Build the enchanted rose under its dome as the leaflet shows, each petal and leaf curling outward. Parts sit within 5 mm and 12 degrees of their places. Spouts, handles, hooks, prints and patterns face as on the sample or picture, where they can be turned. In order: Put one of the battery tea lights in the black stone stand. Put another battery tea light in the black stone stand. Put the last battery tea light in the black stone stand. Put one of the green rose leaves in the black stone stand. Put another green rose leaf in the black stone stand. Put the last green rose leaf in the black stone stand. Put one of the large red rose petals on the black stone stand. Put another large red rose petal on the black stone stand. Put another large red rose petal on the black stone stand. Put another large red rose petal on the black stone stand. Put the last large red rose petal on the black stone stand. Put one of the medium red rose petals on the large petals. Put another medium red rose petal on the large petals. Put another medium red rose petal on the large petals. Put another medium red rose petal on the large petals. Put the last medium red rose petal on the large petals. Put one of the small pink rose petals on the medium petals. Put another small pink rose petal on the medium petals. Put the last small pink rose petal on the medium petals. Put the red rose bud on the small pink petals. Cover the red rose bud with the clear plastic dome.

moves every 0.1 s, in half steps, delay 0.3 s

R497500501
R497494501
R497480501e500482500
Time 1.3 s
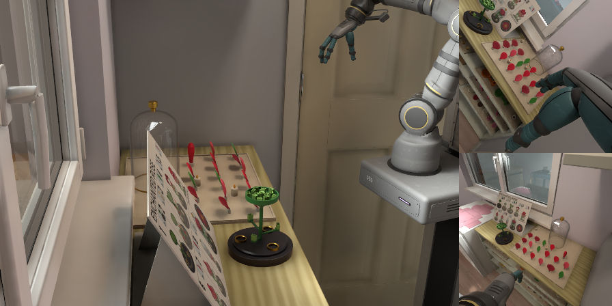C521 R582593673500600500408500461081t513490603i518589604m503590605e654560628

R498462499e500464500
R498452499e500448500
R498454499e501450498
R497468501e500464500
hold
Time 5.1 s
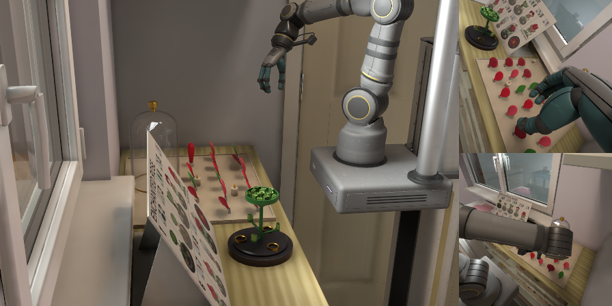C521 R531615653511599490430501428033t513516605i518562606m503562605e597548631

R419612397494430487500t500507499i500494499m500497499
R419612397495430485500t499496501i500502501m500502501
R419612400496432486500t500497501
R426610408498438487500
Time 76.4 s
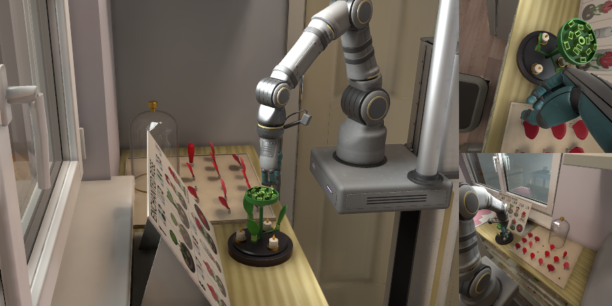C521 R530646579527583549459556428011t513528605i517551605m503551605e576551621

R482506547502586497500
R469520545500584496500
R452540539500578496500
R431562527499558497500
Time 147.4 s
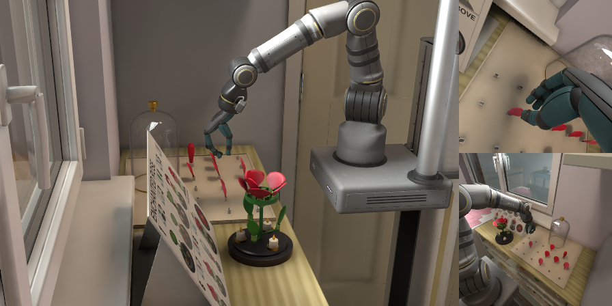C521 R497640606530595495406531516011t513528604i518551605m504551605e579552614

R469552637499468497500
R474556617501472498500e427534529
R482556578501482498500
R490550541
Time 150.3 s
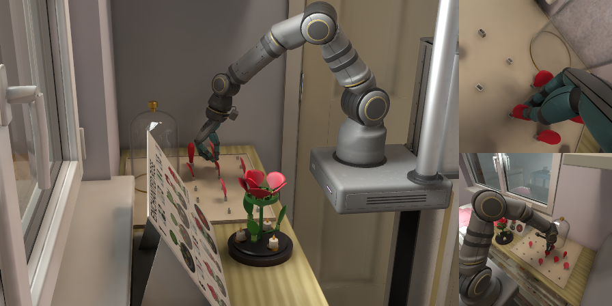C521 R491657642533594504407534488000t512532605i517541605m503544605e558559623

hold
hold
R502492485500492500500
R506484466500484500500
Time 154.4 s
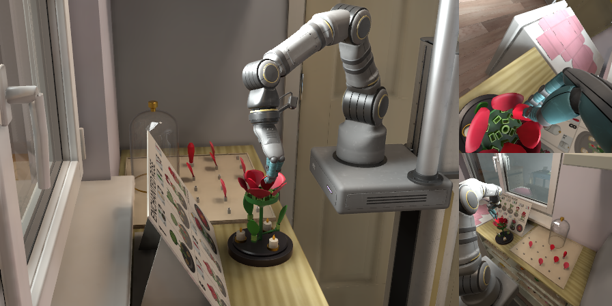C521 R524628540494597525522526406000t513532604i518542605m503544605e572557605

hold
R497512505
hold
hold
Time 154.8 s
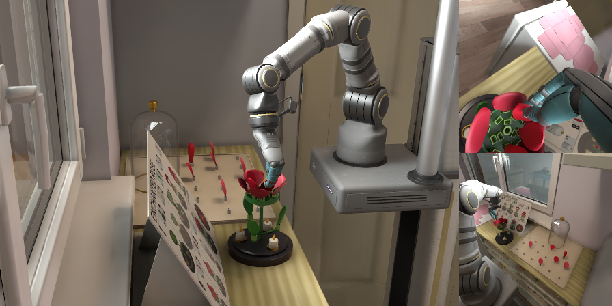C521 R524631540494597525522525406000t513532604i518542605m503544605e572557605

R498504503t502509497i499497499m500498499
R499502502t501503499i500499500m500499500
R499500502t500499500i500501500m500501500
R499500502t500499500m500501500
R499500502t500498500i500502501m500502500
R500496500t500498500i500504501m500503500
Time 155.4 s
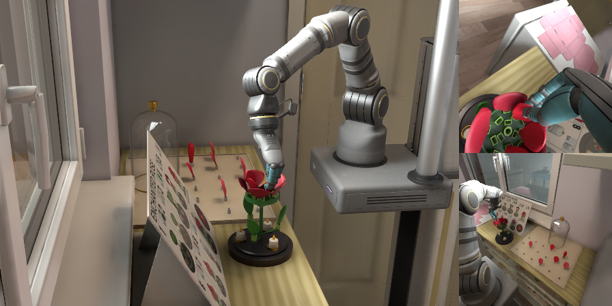C521 R524631540494597525522525406000t513531604i518542606m503545605e572557605

R501482498t500497500i500508502m500504500
R500466500500502500500t501497500i500506501
R490456522500512500500t501499500i500508501
R476456553500524500500t500502500i500507500
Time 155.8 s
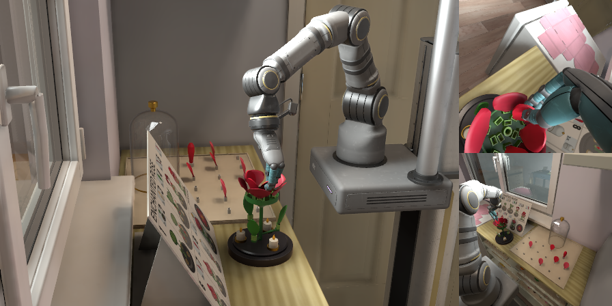C521 R524631539494597525522526406004t512529605i517543606m503547605e572557605

R459470594503540499500i500506500
R448486625503550499500t500501500i500504499m500501500
R440498643503556499500t500499500i501504499m500502500
R438502649503558499500
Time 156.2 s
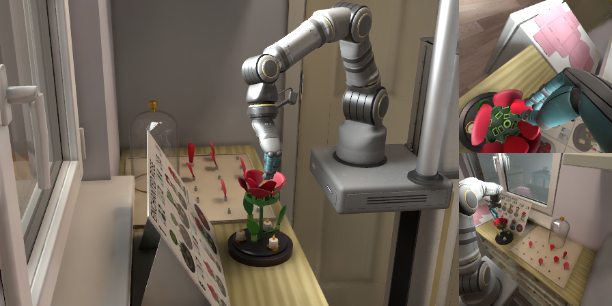C521 R521624546496597526512526404008t513528605i517548607m503549605e574555609

R437504651503560499500i500502499
R437504651503560499500
R437504651503560499500
R439504652504558498500
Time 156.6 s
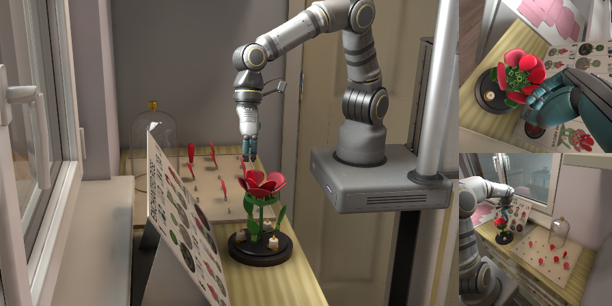C521 R513624566504596527485527405011t513528605i518551606m503551605e576552616

R439504652504558498500
R439506652504560498500
R437506651504560498500
R437504651504560498500e469508501
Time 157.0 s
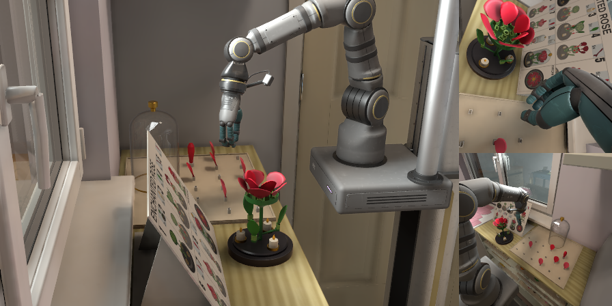C521 R502625593515596524451529417011t513528605i517551605m503551605e578550623

R437504651504558498500e461514496
R439504652503558499500
R439508652503558499500
R444512652503558499500
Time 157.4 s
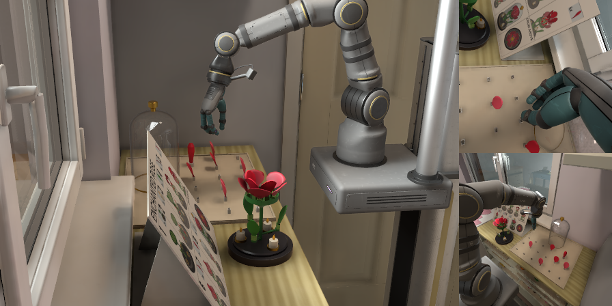C521 R494626614523595520430531436011t513528605i517551605m503551605e575551625

R451530647501558498500
R462554640501554498500
R484588618501546498500
R504614593503534499500
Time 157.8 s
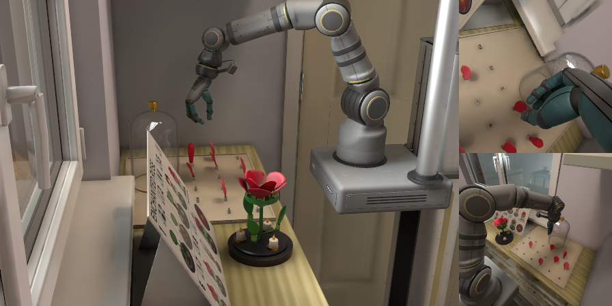C521 R484627638530595512413532462011t513528605i517551605m503551605e566554625

R523624560503522499500
R531620534
R530596515e479516504
R524570507
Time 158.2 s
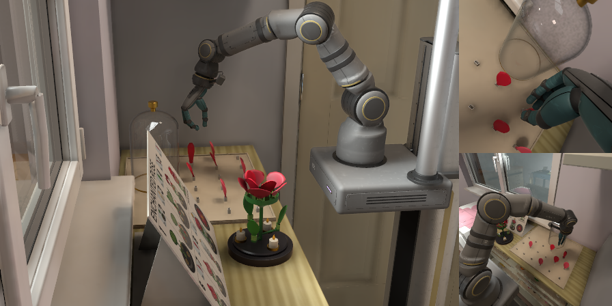C521 R482641657533594505407533485011t513528605i517551605m503551605e556560627

R515540502
hold
hold
hold
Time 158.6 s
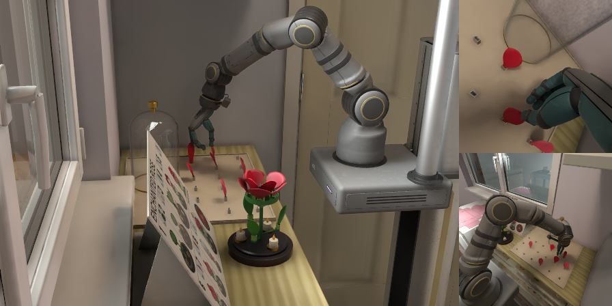C521 R486657660533594504407534488011t513528605i517551605m503551605e552563629

hold
R503508502
R508516502
R511524502
R511526502
hold
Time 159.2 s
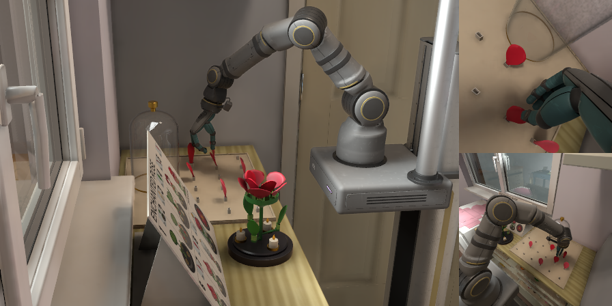C521 R487658660533594504407533488011t513528605i517551605m503551605e551563629

R503510502
R502504501
Rt500503500i500497500m500497500
R500500500t500505500i500495500m500495500
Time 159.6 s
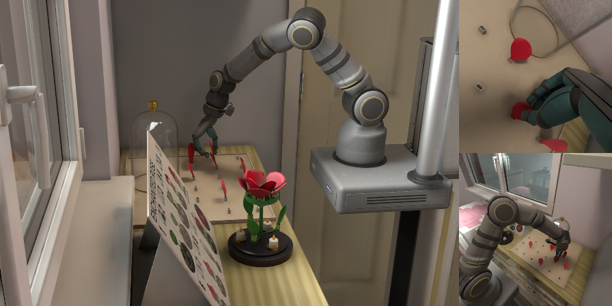C521 R489662660533594504407533488011t513528605i517551605m503551605e550564630

Rt500505500
Rt500505500i500495500m500495500
Rt500505500i500495500m500495500
Rt500501500i500498500m501500500
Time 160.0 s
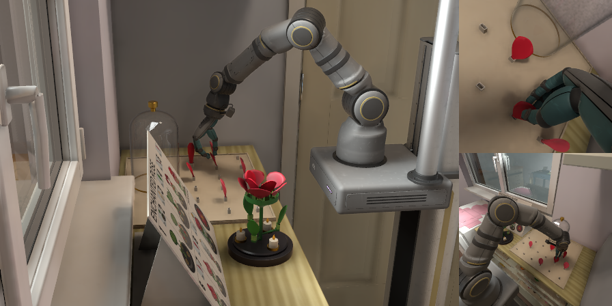C521 R489663660533594504407533488007t513530605i517549605m503549605e550564630

Rt501506498i500497498m501500499
Rt501510496i500495497m500499498
Rt501511495m500497498
R500492500t501510496i499493497m500495498
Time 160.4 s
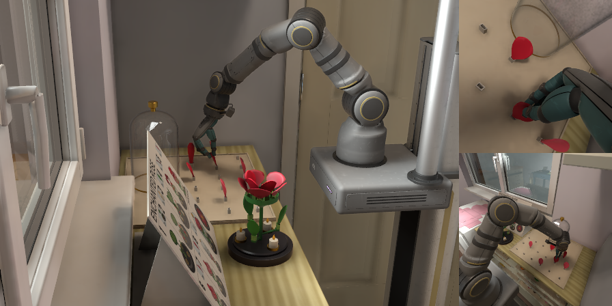C521 R489663660533594504407533488000t513532605i517545606m503545606e550564630

R497484501
R497472501
R496462500
R497460501
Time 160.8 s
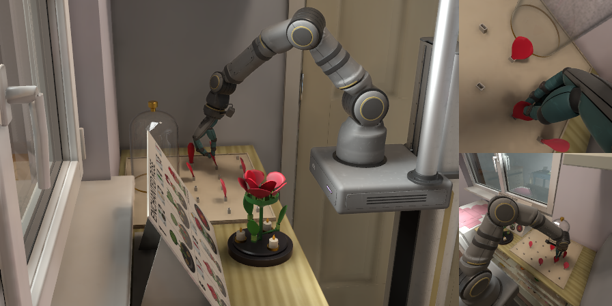C521 R489662660533594504407534488000t513535604i517545605m504545605e551563630

R497466501
R499478502
hold
hold
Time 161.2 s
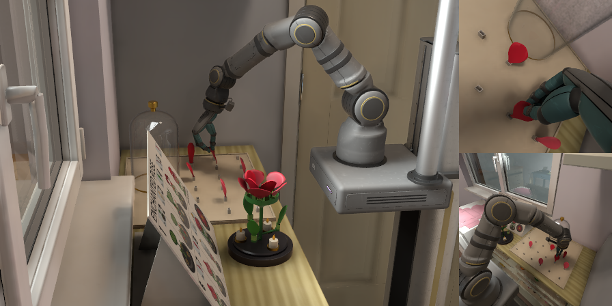C521 R488657660533594505407533488000t513535604i517545605m504545605e553562629

hold
hold
hold
hold
R501500498
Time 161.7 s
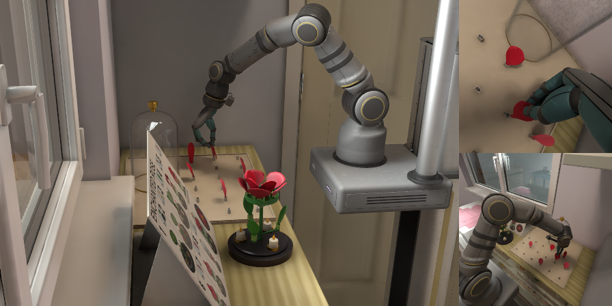C521 R488655660533594504407533488000t513535604i517545605m504545605e554561629

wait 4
R505492484499508502500
R511484465499520502500
R521470431499536502500
R531460407499550502500
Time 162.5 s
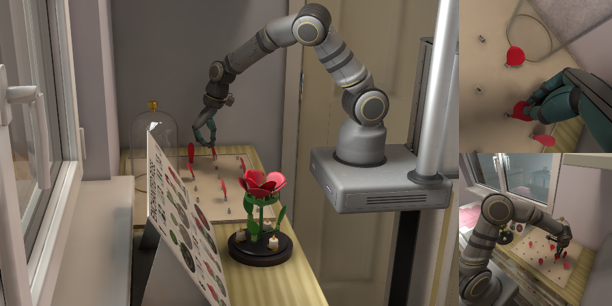C521 R488655660533594504407534488000t513535604i517545605m504545605e554561629

R538450383501562503500e591460439
R543444370500570504500e602462444
R546440362500574504500e604466464
R548440359500576504500e599474481
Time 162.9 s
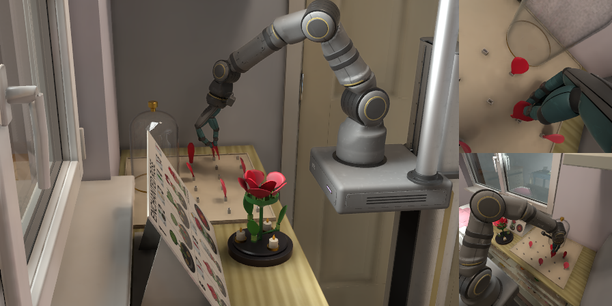C521 R491651651532595499405533503000t513535604i517545605m504545605e560557624

R547440356501576503500e587484486
R547440356501578503500e572494472
R548438354502580504500
R549436353502580504500
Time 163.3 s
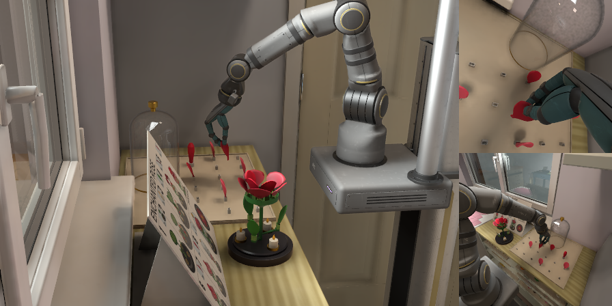C521 R498642629527595487413530539000t513535604i517545605m504545605e577551617

R553436350503580502500
R551436349503578502500
R552438347503578502500
R552440347503578502500
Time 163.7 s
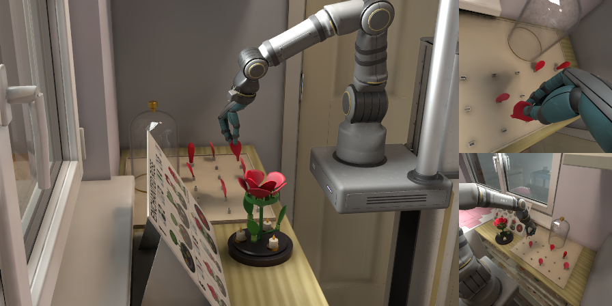C521 R506632606517596478438528573000t513535604i517545605m504545605e588551611

R552442347503580499500
R551448349503578499500
R543488370502566497500
R533536404502548497500
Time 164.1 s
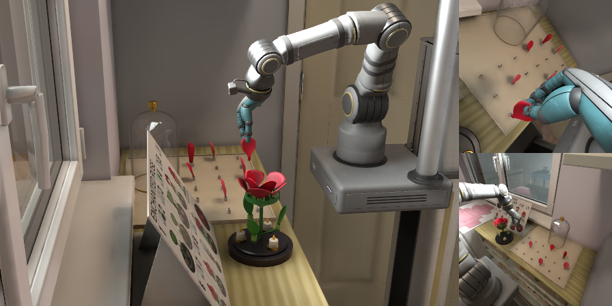C521 R514621582504597476475525594000t513535604i517545605m504545605e594558596

R519568444499528497500
R508570475499514497500
R501548491
R498526499498502499500
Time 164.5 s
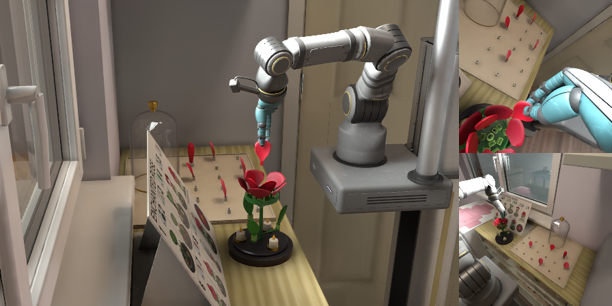C521 R521617560495597478512523597000t513535604i517545605m504545605e591568584

hold
hold
hold
Rt500509497i500493498m500497499
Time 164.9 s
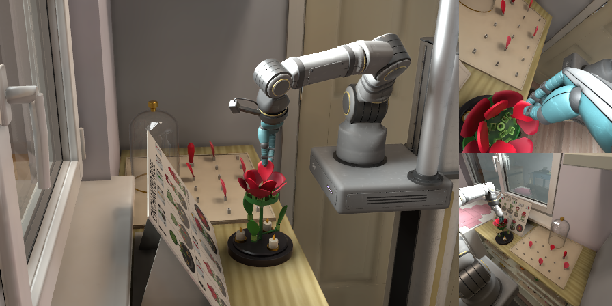C521 R522626557494597478518522596000t513535604i517545605m504545605e590571581

hold
hold
R498498503
hold
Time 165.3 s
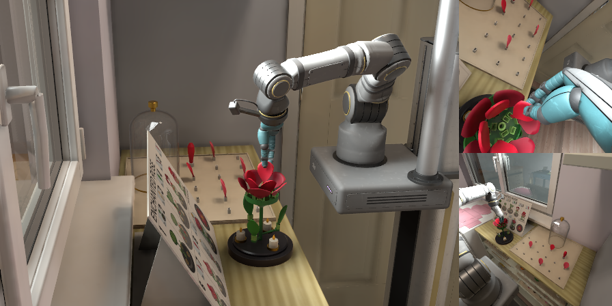C521 R522627557494597478518523596000t513534604i517545605m503545605e590571581

hold
R497502505500502500500
R497506505500504500500
R495510504
R496514502500504500500
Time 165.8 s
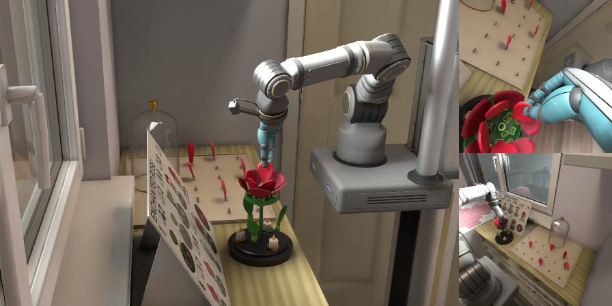C521 R522626557494597478518523596000t512534604i517544605m503545605e590571581

R497516501
R498518499
R500518500
R498520499
